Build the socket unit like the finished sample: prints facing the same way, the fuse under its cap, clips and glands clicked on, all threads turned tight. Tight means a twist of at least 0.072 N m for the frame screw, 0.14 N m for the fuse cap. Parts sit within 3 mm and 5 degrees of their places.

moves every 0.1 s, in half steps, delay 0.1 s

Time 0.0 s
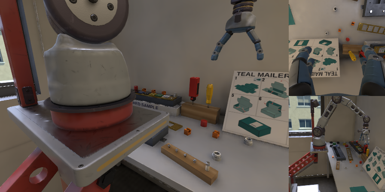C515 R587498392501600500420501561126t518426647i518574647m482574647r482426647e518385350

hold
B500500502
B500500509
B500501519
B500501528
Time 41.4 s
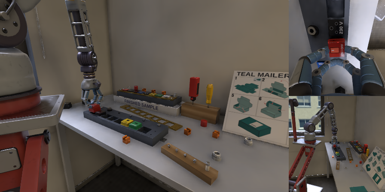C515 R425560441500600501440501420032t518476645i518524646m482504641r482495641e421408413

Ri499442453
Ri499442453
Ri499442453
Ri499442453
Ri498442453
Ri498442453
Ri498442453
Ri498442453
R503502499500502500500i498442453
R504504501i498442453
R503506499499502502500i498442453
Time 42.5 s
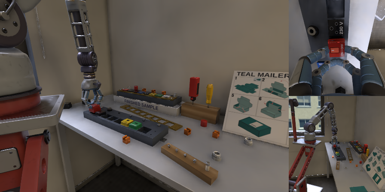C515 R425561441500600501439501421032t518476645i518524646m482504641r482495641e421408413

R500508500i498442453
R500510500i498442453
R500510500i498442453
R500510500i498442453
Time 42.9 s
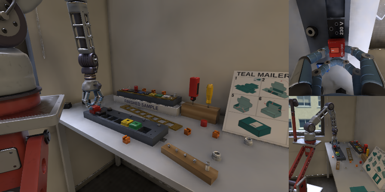C515 R425563441500600500439500421032t518476645i518524646m482504641r482495641e422410414

R500512500t501543475i498442453
R500512500i498442453
R500510500i498442453
R502510501i498442453
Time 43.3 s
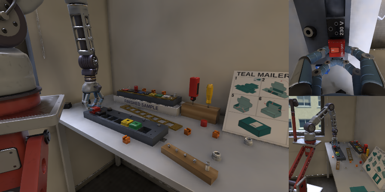C515 R425565441500600500439500421032t519476645i518524646m482504641r482495641e422412416

R502510501i498442453
R500510500i498442453
R500510500i498442453
R502508501i498442453
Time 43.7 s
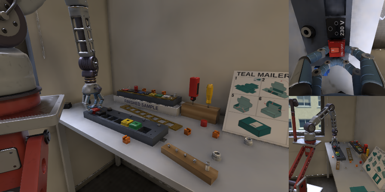C515 R425567441500600500439500421032t519476645i518524646m482504641r482495641e422413417

Ri498442453
Ri498442453
Ri498442453
Rt499534484i498450469m500465472r500536473
Rt500512496i499480494m500486493r500514493
Rt501500500i500500501m500499500r500501500
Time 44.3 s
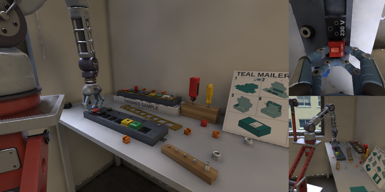C515 R425568441500600500439500421033t519476645i518525646m482504642r482495642e422414417

R500500500t501500500m500500499r500500499
Rt500499500i500499500m500500499r500500499
Ri500499499
Rt500498500i500501499m500501500r500499500
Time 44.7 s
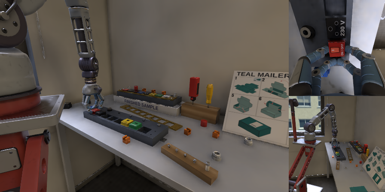C515 R425567441500600500439500421038t519473646i518527647m482506642r482493642e422414417

Rt500493500i500506499m500510502r500490502
Rt500491500i500507500m500516503r500484503
Rt499495500i500505500m500519503r500482503
Rt499499500i500501500m500515502r500486502
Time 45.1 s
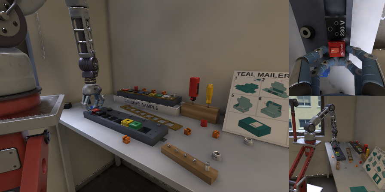C515 R425568441500600500439500421051t519466646i518533646m482518645r482481645e422414417

Rt500502501i500498500
R500498500t500498501i500501501m500508501r500492501
R500486500m500507501r500493501
R498476503t500498500i500502500
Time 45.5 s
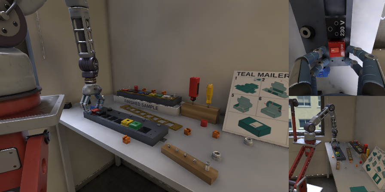C515 R425567441500600500439500421052t519465647i518533647m482531646r482469646e422413416

R496470514500498500500t500501500m500503500
R489470531500496500500t500501500
R480474556500494500500
R472482578500494500500
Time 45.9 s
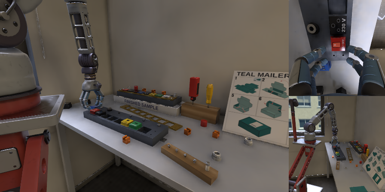C515 R423561446500600500440500420053t519465647i518535646m482535647r482465647e419410414

R469494583500494500500
R471504579500494500500
R478514562
R486518543500498500500
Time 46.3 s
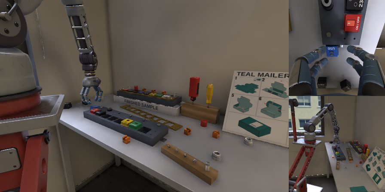C515 R417560463500600500444500417053t519465647i518535646m482535647r482465647e415415419

R492518523
R496516509502498501500
R499510502
hold
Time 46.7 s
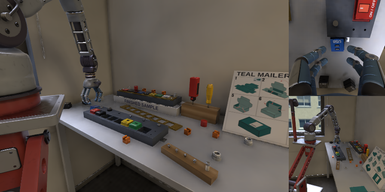C515 R416564467500600500445500417053t519465647i518535646m482535647r482465647e414419421

hold
hold
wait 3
R501512498501504498500
R499524497499506497500
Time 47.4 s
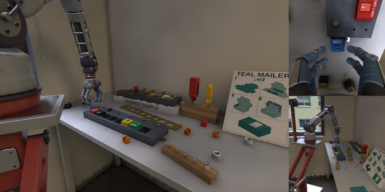C515 R416564467500600501444500417053t519465647i518535646m482535647r482465647e414419422

R499530497498506499500
R500526500t500502500i500498500m500498500r500502500
R500520500t500503499i500496499m500495499r500505499
R500512500t500514497i500480496m500480496r500520495
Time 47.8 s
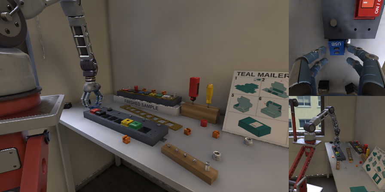C515 R416570466500600500442500419052t519466647i518534646m482534647r482466647e414423424

R500504500t500502500i500498500m500498500r500502500
R500502500t500502501i500500501m500500501r500500501
Rt500497501i500504501m500501502r500499502
Ri500502501m500494501r500506501
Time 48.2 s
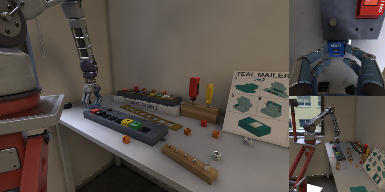C515 R416571466500600500442500419041t519471646i518528646m482527646r482473646e414424425

Rm500490500r500510500
Rt500503500i500496500m500492499r500507499
Rt500523493i500468488m500472487r500528487
Rt500501500i500499500m500499500r500501500
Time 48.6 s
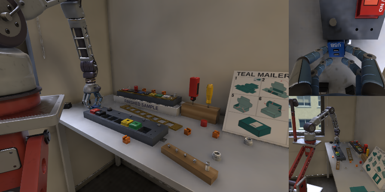C515 R416571466500600500442500419039t519472646i518527646m482517646r482483646e414424425

Ri500502501m500503503r500497503
Rt500518494i500475491m500486494r500514494
Rt500537483i500452472m500460471r500540471
R500498500t500545472i500442455m500453455r500547455
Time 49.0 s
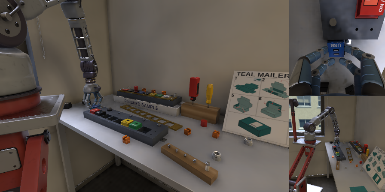C515 R416571466500600500442500419034t519474646i518524646m482506642r482495642e414424425

R500482500500502500500t500544473m500458461r500542461
R501460498500508500500t500544473i500442454m500458461r500542461
R506428494500522500500t500543474r500542462
R513404487500536500500
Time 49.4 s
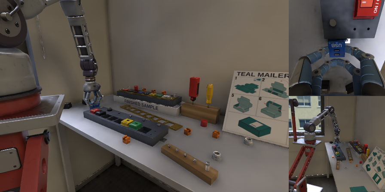C515 R416565466500600500438500421032t519476645i518525646m482505641r482496641e414417420

R525388473500548500500
R537390459500554500500
R553402446500556500500
R566420433497558501500
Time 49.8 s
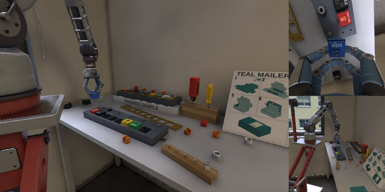C515 R422542459500600501414501448032t519476645i518524646m482505641r482496641e418399404

R575440423497560501500
R581460414498562499500
R585484412500562500500
R586508410500562500500
